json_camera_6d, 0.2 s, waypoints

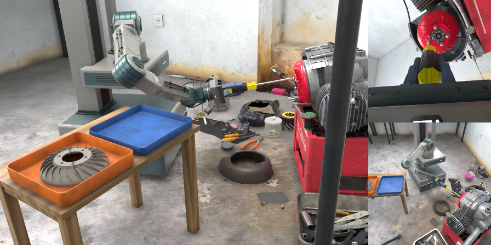R 234 -145 1619, 97 -17 -20, 26 58 77, 31. Base. Camera 952, -6 -91 -42
{"arm": {"position": [0.234, -0.145, 1.619], "rotation": [0.011, 0.794, -0.607, 0.260, 0.584, 0.769], "gripper": 0.031}, "base": [0.000, 0.000, 0.000]}

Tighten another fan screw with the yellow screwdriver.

{"arm": {"position": [0.235, -0.146, 1.619], "rotation": [0.066, 0.897, -0.437, 0.260, 0.407, 0.875], "gripper": 0.021}, "base": [0.000, 0.000, 0.000]}
